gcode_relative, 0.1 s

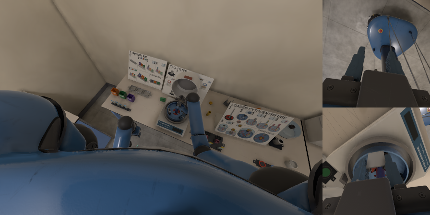R 482 -103 178, 0 -1 -100, -83 56 0, 34. L 236 223 221, 0 0 -100, 6 -100 0, 44. Base. Camera 93 13 954, 46 10 -88, 20 -98 0

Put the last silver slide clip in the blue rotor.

T1 G91 G1 X1.8 Y5.4 Z-2.9 A0.2 B-0.2 C-2.0 S28.6
